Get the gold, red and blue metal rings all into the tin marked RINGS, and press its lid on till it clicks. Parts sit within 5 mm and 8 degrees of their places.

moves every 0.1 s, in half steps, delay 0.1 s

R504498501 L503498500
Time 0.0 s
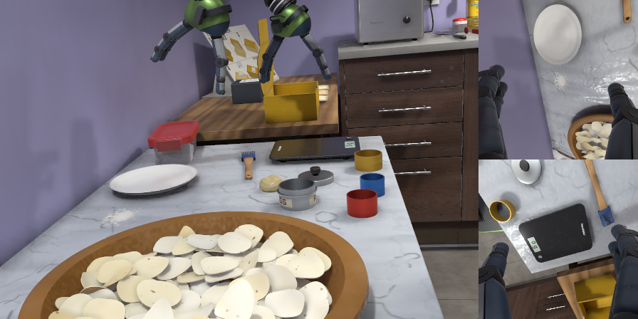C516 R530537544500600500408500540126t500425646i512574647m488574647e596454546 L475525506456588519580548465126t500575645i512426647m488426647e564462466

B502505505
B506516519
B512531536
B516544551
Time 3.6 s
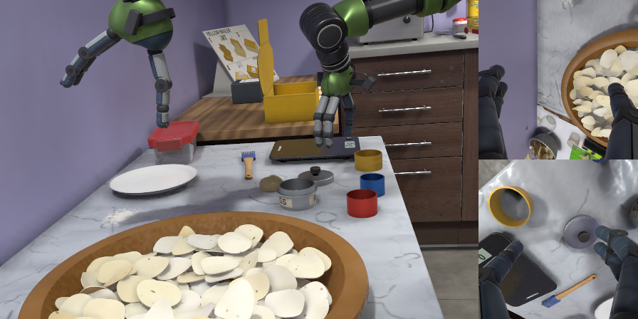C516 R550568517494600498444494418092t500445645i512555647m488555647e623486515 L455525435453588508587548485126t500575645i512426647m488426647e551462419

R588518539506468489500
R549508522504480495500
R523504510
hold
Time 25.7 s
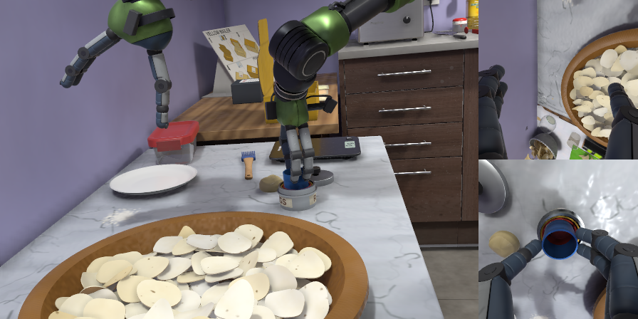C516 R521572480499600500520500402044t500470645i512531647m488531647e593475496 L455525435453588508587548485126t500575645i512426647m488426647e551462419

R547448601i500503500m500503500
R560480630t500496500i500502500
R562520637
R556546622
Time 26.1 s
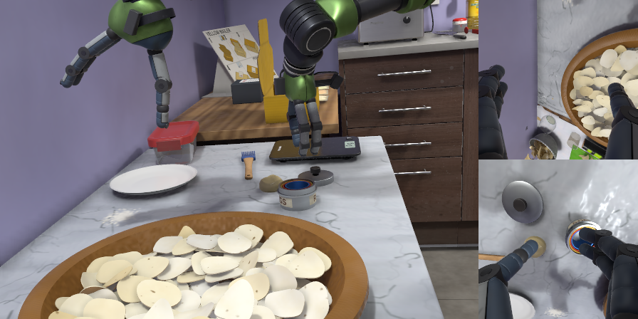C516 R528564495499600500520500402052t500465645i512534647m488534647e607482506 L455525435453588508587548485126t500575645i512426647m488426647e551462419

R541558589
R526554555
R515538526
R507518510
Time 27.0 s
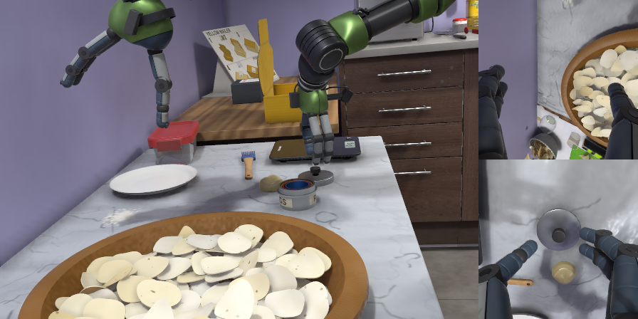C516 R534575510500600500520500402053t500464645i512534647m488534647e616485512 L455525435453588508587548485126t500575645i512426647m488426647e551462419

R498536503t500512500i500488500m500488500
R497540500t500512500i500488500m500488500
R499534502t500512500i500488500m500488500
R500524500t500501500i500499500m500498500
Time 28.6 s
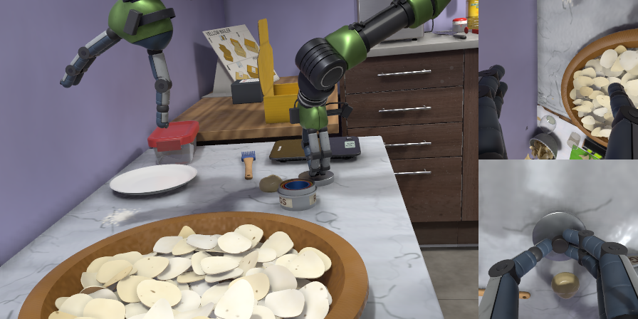C516 R534582510500600500520500402012t500485644i512514646m488514646e611484511 L455525435453588508587548485126t500575645i512426647m488426647e551462419

R486382475
R465380441
R444398405
R427440377
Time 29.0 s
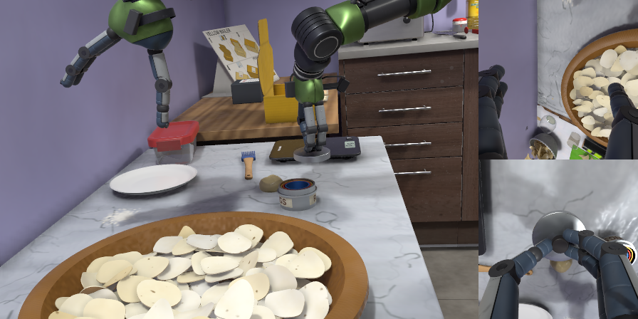C516 R532566507499600500520500402011t500485644i512514646m488514646e615485512 L455525436453588508587548485126t500575645i512426647m488426647e551462419

R424476372
R438506393
R456518422
R477516458
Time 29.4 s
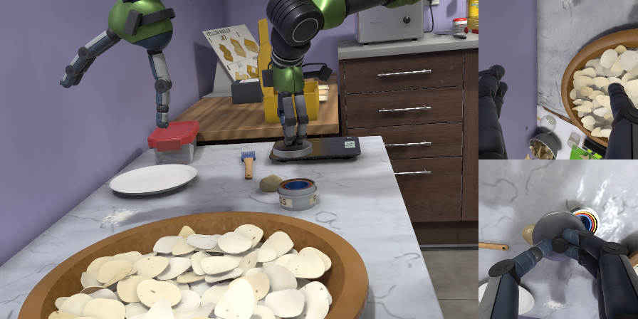C516 R520560488500600501520501402011t500485644i512514646m488514646e600480503 L455525435453588508587548485126t500575645i512426647m488426647e551462419

R492508481
hold
hold
hold
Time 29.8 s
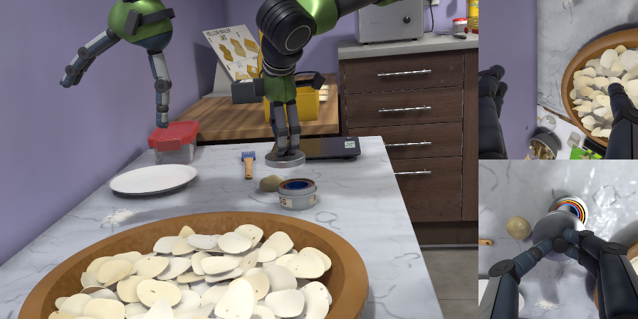C516 R517562482500600501520501402011t500485644i512514646m488514646e594477499 L455525435453588508587548485126t500575645i512426647m488426647e551462419

hold
hold
hold
R502500501
hold
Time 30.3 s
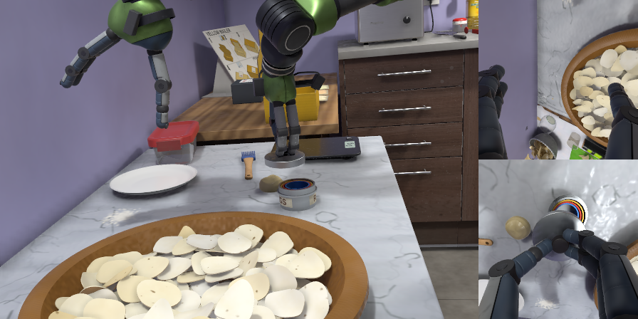C516 R516562482500600500520500402011t500485644i512514646m488514646e594477499 L455525435453588508587548485126t500575645i512426647m488426647e551462419

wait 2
R503498502496500502500
R504496501495500504500
R508496503492500507500
R506496502492500507500
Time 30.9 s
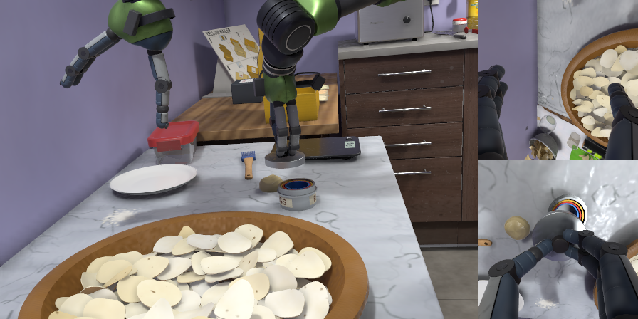C516 R516562482499600499520499402011t500485644i512514646m488514646e595477499 L455525435453588508587548485126t500575645i512426647m488426647e551462419

R508498503494500505500
hold
hold
hold
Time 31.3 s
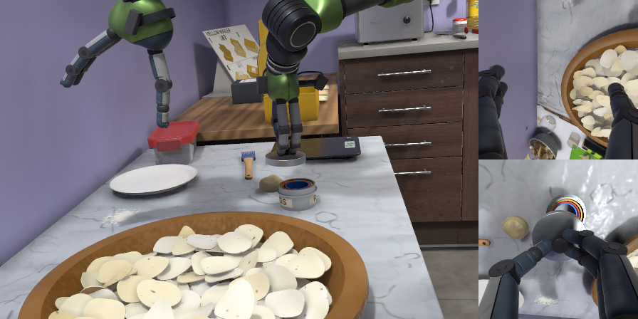C516 R517562482496600495520496402011t500485644i512514646m488514646e598479501 L455525435453588508587548485126t500575645i512426647m488426647e551462419

hold
R512512491
R522524484
R526536479
R523540482
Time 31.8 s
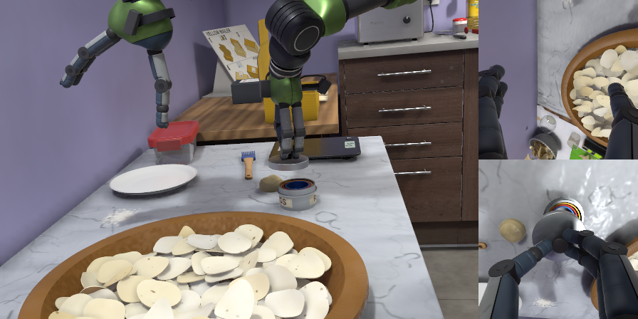C516 R519564481496600495520496402011t500485644i512514646m488514646e599479501 L455525435453588508587548485126t500575645i512426647m488426647e551462419

R516538489
R509534494
R503530500
R502526501
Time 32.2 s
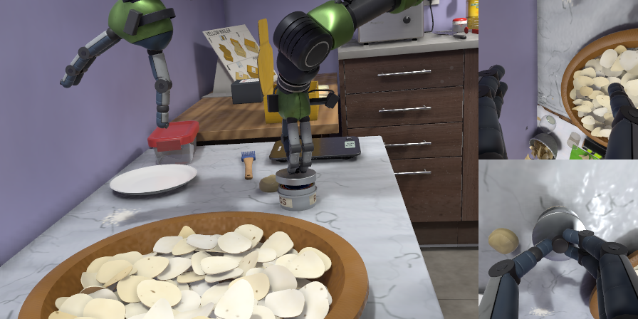C516 R521571479496600495520496402011t500485644i512514646m488514646e598478499 L455525435453588508587548485126t500575645i512426647m488426647e551462419

R502524501
R504524501
R503522500t500510496i500490496
R502522501
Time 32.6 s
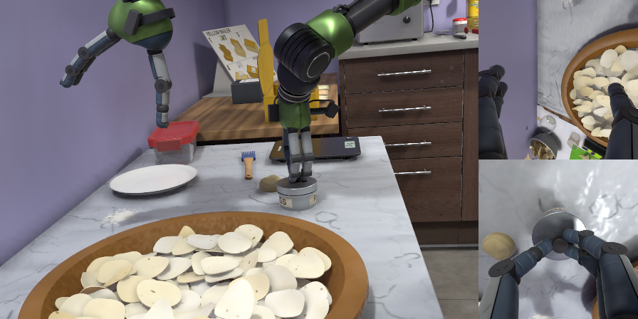C516 R521575479496600495520496402011t500486644i512514646m488514646e595477498 L455525435453588508587548485126t500575645i512426647m488426647e551462419

hold
Rt500511496i500492497
hold
hold
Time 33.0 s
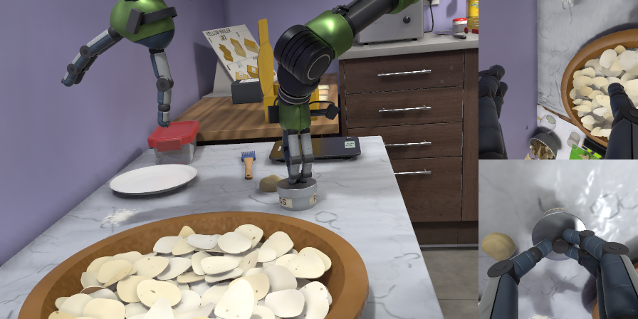C516 R521575479496600496520497402011t500486643i512515645m488514646e593475497 L455524435453588508586548485126t500575645i512426647m488426647e551462419

hold
hold
R504510501t500505499i500495499m500495499
R504502501t500499500i500499500m500499500
R504498501t500498500i500502500m500501500
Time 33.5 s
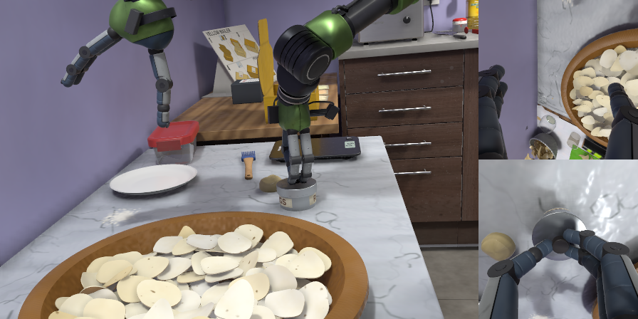C516 R521575479496600496520497402011t500486643i512515645m488514646e593476497 L455525435453588508587548485126t500575645i512426647m488426647e551461419

R504494501t500497500i500503500m500503500
R504476501t500496500i500504500m500504500
R504452501t500491501i500509501m500511500
R509416502502500501500t500482502i500517501m500518500
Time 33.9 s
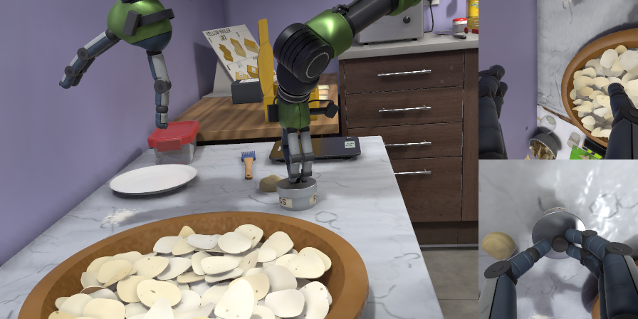C516 R521574479496600496520496402019t500482643i512518645m488517646e595477498 L454525435453588508587548485126t500575645i512426647m488426647e551462419

R518392506503500500500t500481502i500518501m500519500
R538384513505500496500
R557390521505500494500
R564414521505500494500i500503500
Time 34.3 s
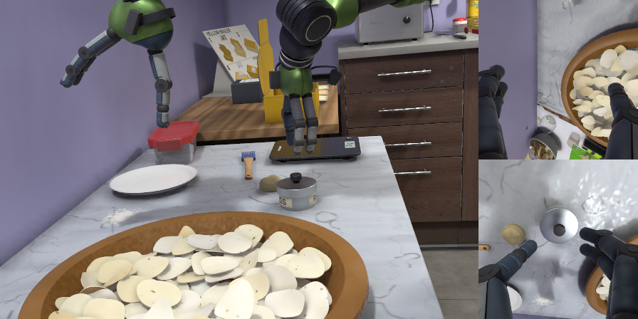C516 R524557480496600497520498402056t500463646i512536646m488536646e603481502 L455525435453588508587548485126t500575645i512426647m488426647e551462419

R558440519505500494500
R540466513t500499500
hold
hold
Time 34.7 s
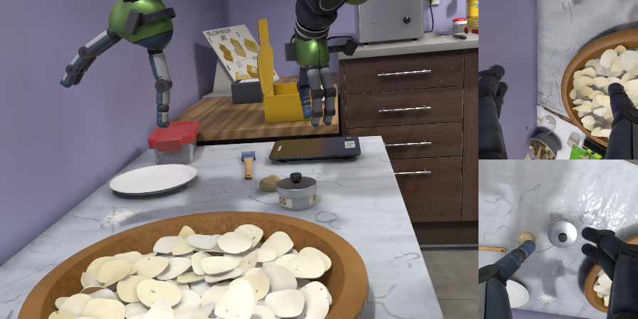C516 R532548483499600499520499402059t500461646i512537646m488538646e612484506 L455525435453588508587548485126t500575645i512426647m488426647e551462419

hold
hold
hold
hold
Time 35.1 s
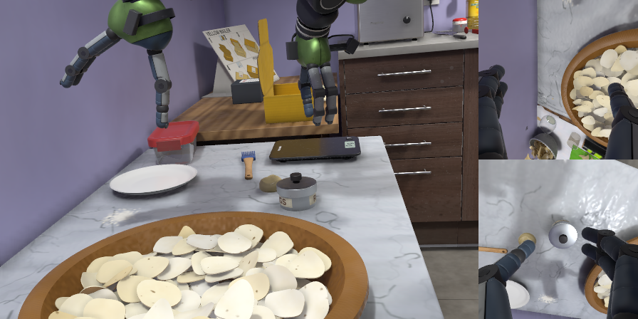C516 R533548483500600500520500402059t500461646i512538646m488538646e613484506 L455525435453588508587548485126t500575645i512426647m488426647e551462419

hold
hold
hold
hold
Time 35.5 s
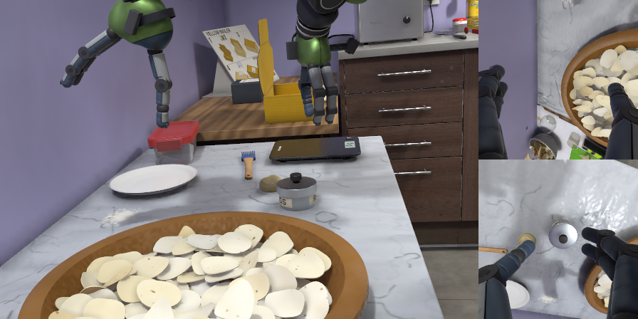C516 R533548483500600500520500402059t500461646i512538646m488538646e613484506 L455525435453588508587548485126t500575645i512426647m488426647e551462419

hold
hold
hold
hold
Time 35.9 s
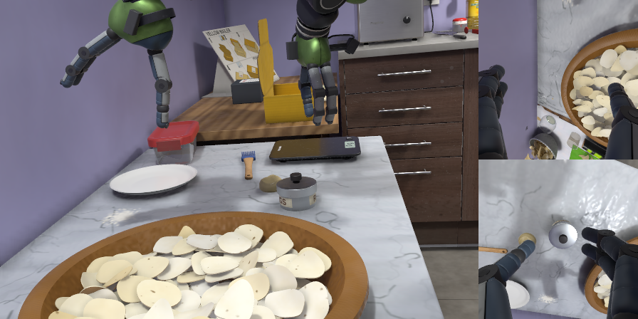C516 R533548483500600500520500402059t500461646i512538646m488538646e613484506 L455525435453588508587548485126t500575645i512426647m488426647e551462419

done
